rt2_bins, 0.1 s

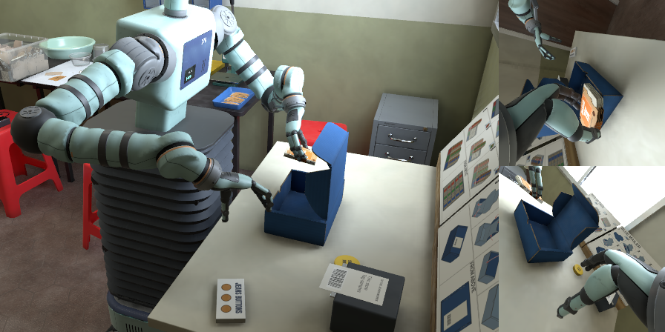R 410 -424 912, 21 12 -97, 84 49 24, 78, tips 13 -6 105, 18 85 106, 3 85 105. L 445 -63 891, 47 2 -88, -4 100 0, 52, tips 14 -9 105, 18 -75 106, 4 -71 105. Base. Camera 685 -1211 1462, -29 84 -47, 94 33 2

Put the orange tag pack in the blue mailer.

0 128 128 128 128 128 128 7 128 128 128 128 128 128 128 128 128 128 111 127 128 128 126 139 128 128 128 128 128 128 128 128 128 128 128 128
